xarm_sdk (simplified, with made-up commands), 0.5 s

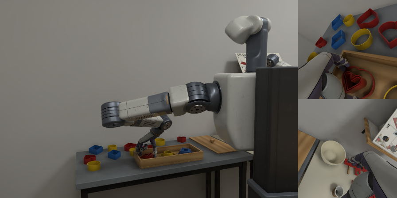R 556 -285 1141, 0 0 -100, 100 0 0, 96, tips 15 -12 123, 21 106 124, 4 106 125, -13 107 122, -28 104 102. L 425 398 844, 0 -1 -100, -45 -89 1, 73, tips 15 -2 125, 24 -91 126, 7 -89 126, -10 -41 59, -21 -39 54. Base. Camera -766 445 1281, 99 -5 -11, -6 -100 -3
right.set_servo_cartesian([556.1, -284.9, 1141.1, -180.0, 0.0, 90.0])
right.set_gripper_position(850)
right.move_thumb(15.0, -12.0, 123.1)
right.move_index(21.1, 105.6, 124.2)
right.move_middle(4.0, 106.3, 125.3)
right.move_ring(-12.5, 106.7, 121.6)
right.move_little(-28.1, 104.4, 102.2)
left.set_servo_cartesian([425.0, 397.8, 844.1, 179.6, -0.1, -26.6])
left.set_gripper_position(646)
left.move_thumb(14.7, -2.1, 124.7)
left.move_index(24.1, -91.4, 126.0)
left.move_middle(6.6, -88.6, 125.7)
left.move_ring(-9.9, -40.5, 59.4)
left.move_little(-21.3, -39.0, 53.8)
base.move(0.0, 0.0, 0.0)

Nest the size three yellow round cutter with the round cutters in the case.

right.set_servo_cartesian([556.0, -284.8, 1141.2, -180.0, 0.0, 90.0])
left.set_servo_cartesian([449.3, 423.0, 888.7, 179.7, -0.1, -27.0])
left.set_gripper_position(690)
left.move_thumb(14.8, -0.5, 124.6)
left.move_index(24.0, -93.5, 125.8)
left.move_middle(6.5, -93.6, 125.6)
left.move_ring(-9.8, -41.2, 65.4)
left.move_little(-21.5, -39.1, 58.2)
base.move(0.0, 0.1, 0.0)
